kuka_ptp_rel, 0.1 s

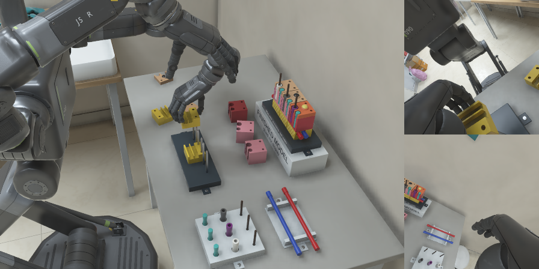R joints -4 143 40 94 125 -73 35, 424 -241 533, 0 0 -100, 100 0 0, 96, tips 15 -12 123, 21 106 124, 4 106 125, -13 107 122, -28 104 102. L joints 86 25 -85 82 119 -104 -108, 405 94 150, -1 0 -100, 98 19 -1, 51, tips 15 -12 124, 21 -78 126, 4 -78 126, -12 -78 121, -27 -73 109. Torso joints 278. Base. Camera 381 -965 1037, 5 73 -68, 100 -7 -1

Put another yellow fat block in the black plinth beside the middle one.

L: PTP_REL {A1 -0.84, A2 -0.16, A3 -0.28, A4 -0.26, A5 -0.79, A6 0.58, A7 -0.51}
L: GRIP(36.0)
